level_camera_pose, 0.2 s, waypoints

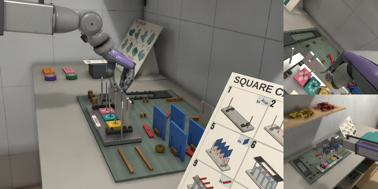R -59 300 957, -3 100 -5, 90 5 44, 1, tips 15 37 122, 21 53 121, 5 53 123, -13 52 119, -28 49 106. Base. Camera 1229, 1 32 95, 100 -4 0
R485575489497600495590505544001t500500500i500500500m500500500r500500500l500500500 B500500500

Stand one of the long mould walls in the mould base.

R485575490497600495590505544000t498522490i499490496m500492496r501498499
